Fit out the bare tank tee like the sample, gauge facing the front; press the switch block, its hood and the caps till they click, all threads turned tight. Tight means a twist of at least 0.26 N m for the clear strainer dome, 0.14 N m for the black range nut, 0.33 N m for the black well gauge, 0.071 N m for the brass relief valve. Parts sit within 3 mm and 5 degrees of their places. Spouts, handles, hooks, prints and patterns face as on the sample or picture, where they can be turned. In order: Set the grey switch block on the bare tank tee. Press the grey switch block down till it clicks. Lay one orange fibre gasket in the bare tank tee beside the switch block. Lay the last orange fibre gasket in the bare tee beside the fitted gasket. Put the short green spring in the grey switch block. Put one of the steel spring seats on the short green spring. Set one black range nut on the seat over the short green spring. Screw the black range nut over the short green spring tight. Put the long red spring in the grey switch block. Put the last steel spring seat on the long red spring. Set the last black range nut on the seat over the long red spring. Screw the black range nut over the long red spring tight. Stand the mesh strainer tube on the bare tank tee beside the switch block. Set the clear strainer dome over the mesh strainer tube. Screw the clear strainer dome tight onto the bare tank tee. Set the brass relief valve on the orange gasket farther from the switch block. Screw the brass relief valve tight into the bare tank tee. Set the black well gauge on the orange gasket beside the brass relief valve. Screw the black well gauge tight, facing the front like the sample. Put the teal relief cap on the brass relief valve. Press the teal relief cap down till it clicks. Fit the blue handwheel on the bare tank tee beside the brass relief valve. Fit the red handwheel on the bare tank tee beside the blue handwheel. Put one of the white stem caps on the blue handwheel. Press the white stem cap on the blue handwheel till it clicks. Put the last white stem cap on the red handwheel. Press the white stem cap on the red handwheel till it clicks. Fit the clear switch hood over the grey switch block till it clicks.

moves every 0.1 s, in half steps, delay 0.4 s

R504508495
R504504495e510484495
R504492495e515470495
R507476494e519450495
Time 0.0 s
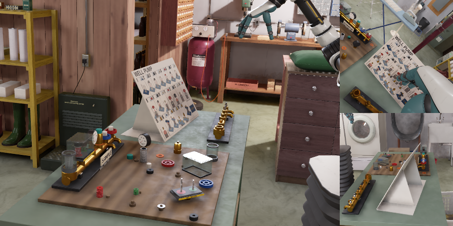C516 R588545677500600500400500509096t515488623i521606624m504606625r487607622l472604602e661556652

R507460494e528428489
R504450495e534404483
R501446496e536392480
R500450496e524408483
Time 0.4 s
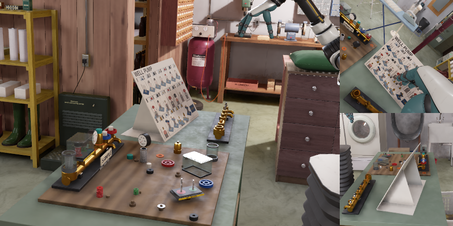C516 R588543677500600500400500509096t515488623i521606624m504606625r487607622l472604602e662555652

R500454496e515422489
R500462496e508440497
R499462497e506442496
R500460496e507438494
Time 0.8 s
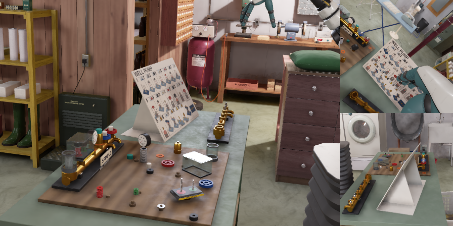C516 R589533677500600500400500509096t515488623i521606624m504606625r487607622l472604602e667539650

R500458496e509432493
R500460496e506438496
R500470496e496464505
R500484496e493482508
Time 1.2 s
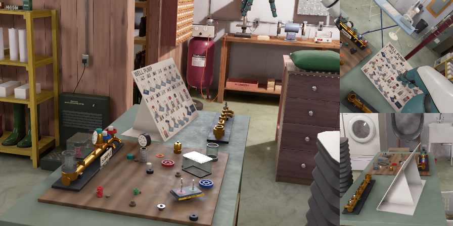C516 R589522677500600500400500509096t515488623i521606624m504606625r487607622l472604602e668527649

hold
hold
hold
hold
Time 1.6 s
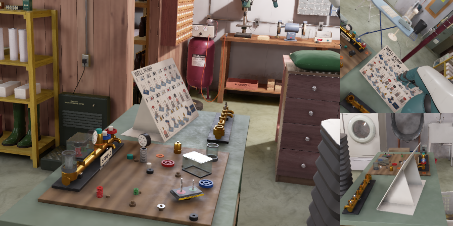C516 R589513677500600500400500509096t515488623i521606624m504606625r487607622l472604602e668518649

hold
hold
hold
R499508497
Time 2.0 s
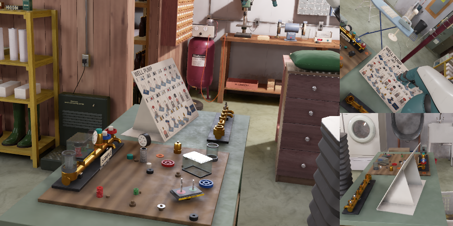C516 R588513677500600500400500509096t515488623i521606624m504606625r487607622l472604602e667519651

R493514495
R487520495497500501500
R482526495495498502500
R475532497495498502500
R470538495495498502500
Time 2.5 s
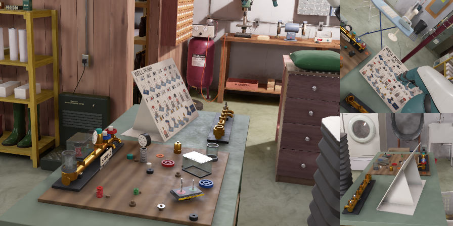C516 R588513677500600500400500509096t515488623i521606624m504606625r487607622l472604602e667519650

R464542493493498502500
R461548489492496503500
R458552488492498503500
R448558484490496505500
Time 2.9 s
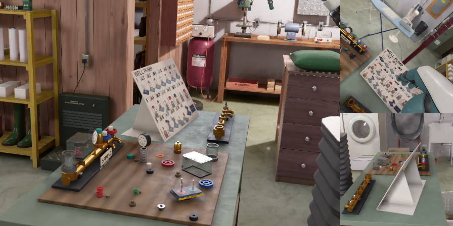C516 R584517677499600497400499508096t515488623i521606624m504606625r487607622l472604602e664522652

R445562481489496502500
R443566476488496504500
R437570469488496504500
R436572465488498504500
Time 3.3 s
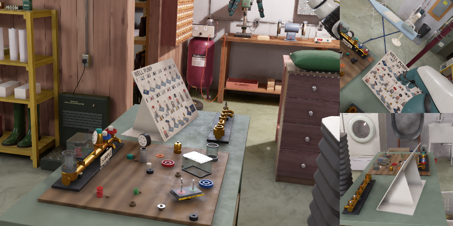C516 R575525676497600492400497506096t515488623i521606624m504606625r487607622l472604602e657530653

R430572458486498503500
R429574455486500503500
R426578452487502501500
R428580453487504499500
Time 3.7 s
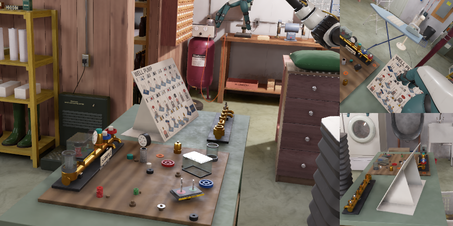C516 R563537673495598483400496504096t515488623i521606624m504606625r487607622l472604602e649539654

R428582448486508497500
R430586449488514493500
R433588451490520487500
R440590451491524486500
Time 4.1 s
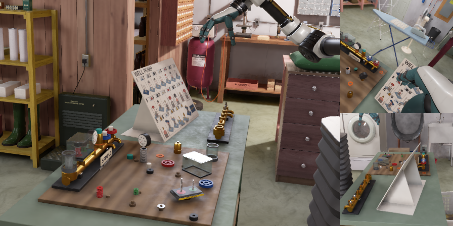C516 R548552664494596473400494504096t515488623i521606624m504606625r487607622l472604602e637552651

R445588449491528484500
R452590447495532481500
R457588445495534479500
R461582440497536480500
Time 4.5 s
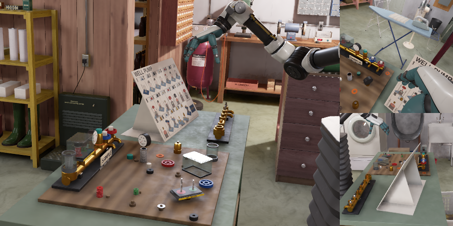C516 R535567656495594466401499511096t515488623i521606624m504606625r487607622l472604602e623568642

R467576436499536480500
R473570432501536481500
R479564434501536481500
R486556437503536482500
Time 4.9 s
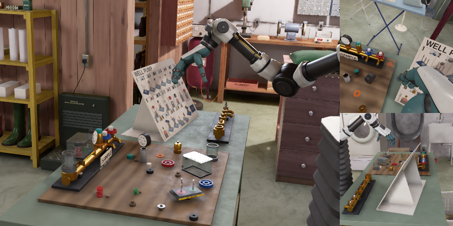C516 R523587644500592460407514533096t515488623i521606624m504606625r487607622l472604602e611581628

R492550443507536483500
R501544453510536485500
R509538465513536488500
R516530476515534489500
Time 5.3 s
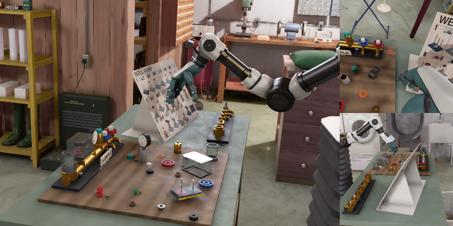C516 R517601631502591459421527555096t515488623i521606624m504606625r487607622l472604602e602590611

R520524486517534489500
R523522496518532492500
R527520502520530493500
R528514506521528495500
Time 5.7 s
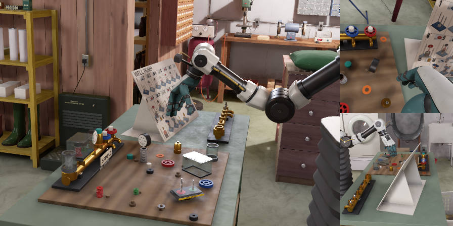C516 R516610622502593464441530575096t515488623i521606624m504606625r487607622l472604602e598595596

R527510508521526495500
R528508511519524496500
R525504512519522496500
R524502511518518498500
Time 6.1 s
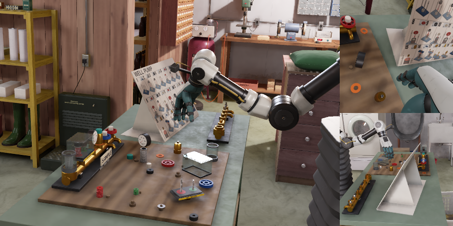C516 R520615621500597475461523589096t515488623i521606624m504606625r487607622l472604602e599599588

R521502508513514499500
R519502505511512498500
R516500504511510500500
R512500502509508499500
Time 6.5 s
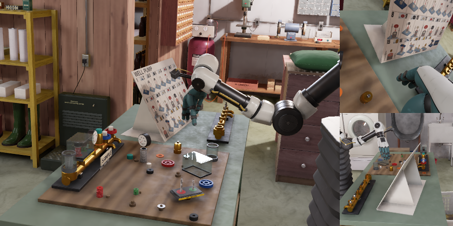C516 R525616624500599489478511597096t515488623i521606624m504606625r487607622l472604602e601601584

R508500501504506500500
R504500500
hold
hold
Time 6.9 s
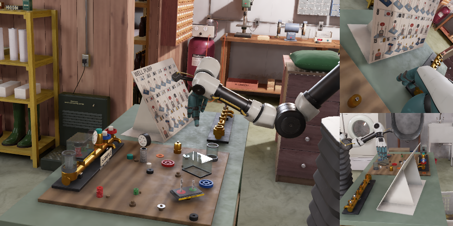C516 R529617626500600498487502599096t515488623i521606624m504606625r487607622l472604602e603603582

hold
hold
R503500497502500501500
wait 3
R501502496t500510501i500490501m500489500r500489500l500492504
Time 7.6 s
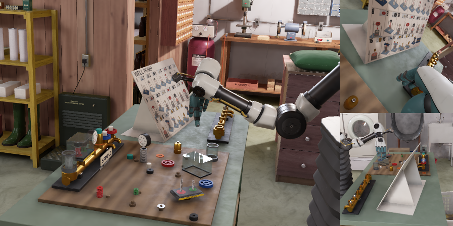C516 R530617627500600499490501599096t515488623i521606624m504606625r487607622l472604602e603603581

Rt500512501i500488501m500488500r500488500l500491505
Rt500513501i500487501m500488500r500489500
Rt500505501i500499500m500499500r500495500l501496502
Rt500519501i500491501m500495500r500495500l501495502
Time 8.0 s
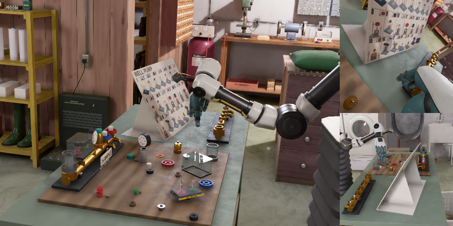C516 R530617627500600500490500599096t515488623i521605624m504606625r487606622l472604602e603603581

Rt500504500i500499500m500499500r500496500
Rt501519499i500490500m500493500
Rt500493499i500501499m500497500
Rt500507499i500496500m500495500 B499503504
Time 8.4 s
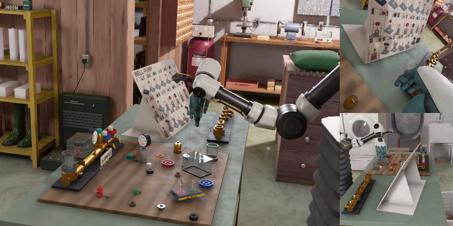C516 R530617627500600500490500599077t515502625i521593626m504594625r488593622l472595607e603604581

Rt499489500i500504500m500501500 B495510515
Ri500502500m500501500 B490520530
Rt500492500 B485530545
B482537556
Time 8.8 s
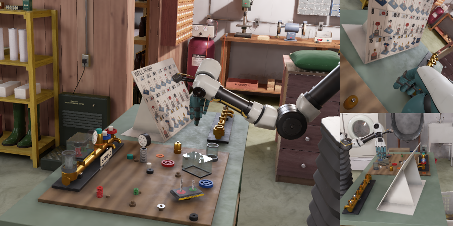C516 R530617626500600500490500599060t515512625i521587626m504589625r488590622l473591608e603604581

B479543564
B477544567
B478543565
B481538558
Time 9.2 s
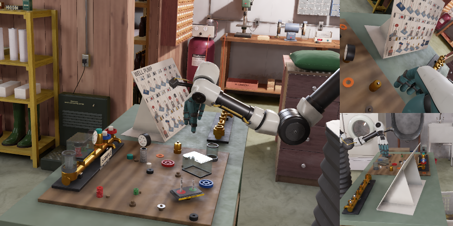C516 R525617609500600500482500598068t515506625i521589626m504589625r488590622l473591608e602604568

B484531548
B488523537
B493513521
hold
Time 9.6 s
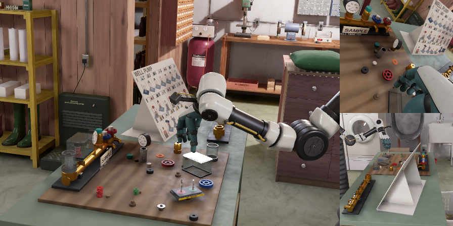C516 R520616556500600500461500592069t515505625i521589626m504589625r488590622l473591608e603604538

hold
hold
hold
hold
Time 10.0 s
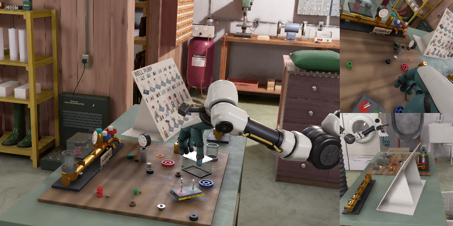C516 R522616535500600500452499588069t515505625i521589626m504589625r488590622l473591608e606603522

hold
hold
hold
hold
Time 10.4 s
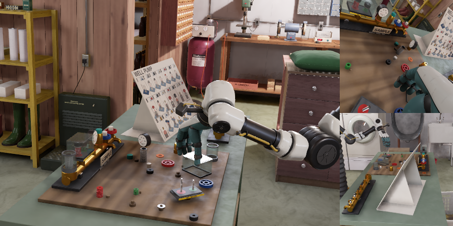C516 R521617537500600500452500588069t515505625i521589626m504589625r488590622l473591608e606603523

hold
hold
R501524496
R498546493500502500500
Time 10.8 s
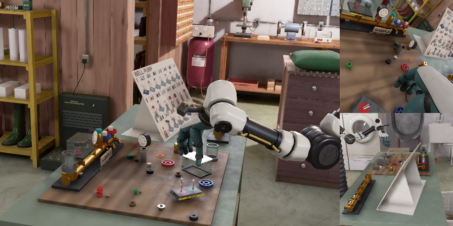C516 R521617536500600500452500588069t515505625i521589626m504589625r488590622l473591608e606604522

R498560493
R500552496500502500500
R503534499
R503514499
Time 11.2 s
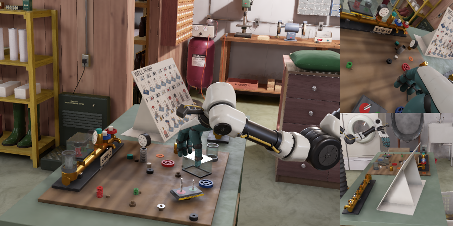C516 R521620536500600500452500588069t515505625i521589626m504589625r488590622l473591608e607604522

hold
hold
hold
R501524498
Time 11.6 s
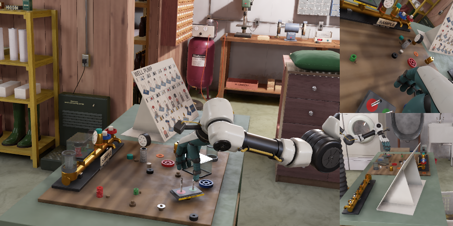C516 R521628536500600500454500589069t515505625i521589626m504589625r488590622l473591608e609605522

R501548498
R503564499
R503560499
R503550499
R503538499
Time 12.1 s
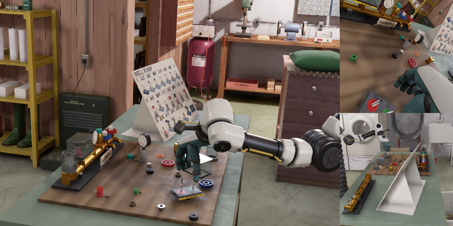C516 R520629535500600500453500589069t515505625i521589626m504589625r488590622l473591608e609606522

R503520499
R503508499
hold
hold
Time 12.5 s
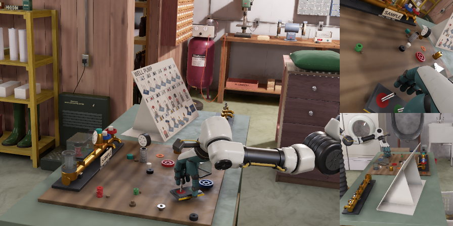C516 R521640535500600500453500588069t515505625i521589626m504589625r488590622l473591608e612607523

Rt500503500i500497500m500495500r500495500l500495501
hold
Ri500496500m500495500r500495500l500495500
Rt500503500i500496500m500495500r500495500l500496500
Ri500496500m500495500r500495500l500496500
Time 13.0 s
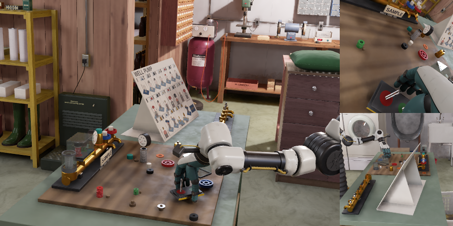C516 R521644535500600500453500589069t515505625i521589626m504589625r488590622l473591608e612608523

Rt500503500i500496500m500495500r500495500l500496500
Rt500503500i500496500m500495500r500495500l500496500
Rt500503500i500496500m500495500r500495500l500496500
Rt500503500i500495500m500499500r500495500l500496500
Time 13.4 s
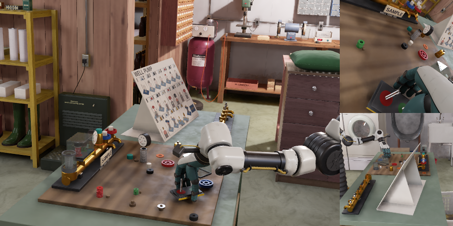C516 R521644535500600500453500589061t515508625i521584626m504583625r488584622l473584609e612608523

Rt500499500i500495500r500495500l500496500
Ri500499500m500499500r500499500l500496500
Rt500514499i500494499m500495499r500498499
Rt501530495i500488498m500492498r500497499
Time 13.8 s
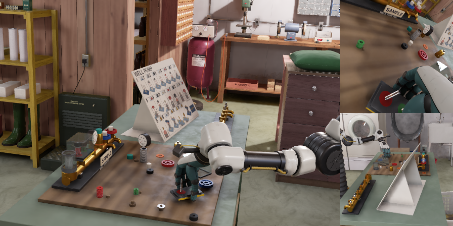C516 R521644536500600500453500589054t515510625i521580626m504578626r488578622l473580609e612608523

Rt502539491i500482496m500490497r500495499
R501492498t502537491
R501476498t502538490i499479495m500487497l500497500
R501452498
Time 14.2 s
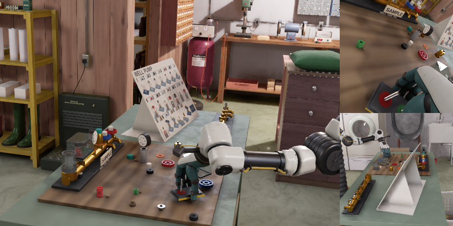C516 R521644536500600500453500589051t515511625i521577626m504576625r487576622l473574609e612608523

R503430499
R501420509502494501500
R500428523502482501500
R499450542500470500500
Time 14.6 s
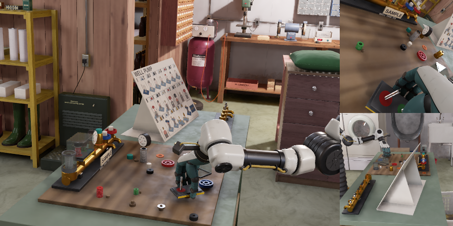C516 R521641535500600500454500589049t516513625i521577626m504576625r487575622l473573609e612607523

R497472557500462500500
R496488565500460500500
R496494567500460500500t500537490r501495499
R496496565499460502500
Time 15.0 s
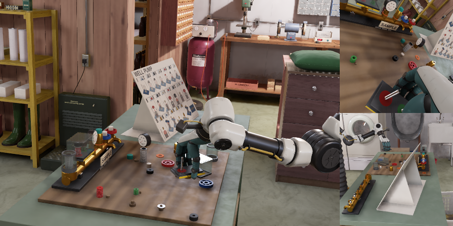C516 R520627538500600500447499585049t516513625i520577626m503576625r487575622l473571609e610606524

R496496565499460502500
R498496566500462500500
R497496568500462500500
R497496568500460500500
